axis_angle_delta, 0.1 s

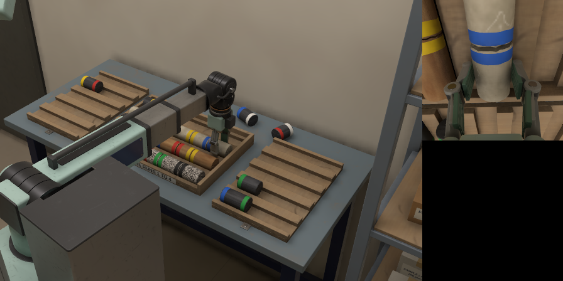R 55 -657 23, 0 0 -100, 12 -99 0, 47. Base. Camera -827 426 1082, 52 -61 -60, -76 -65 1

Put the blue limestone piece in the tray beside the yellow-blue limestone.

position: 0.1 0.1 -0.3; gripper: 6.0
base: 0.0 0.0 0.0
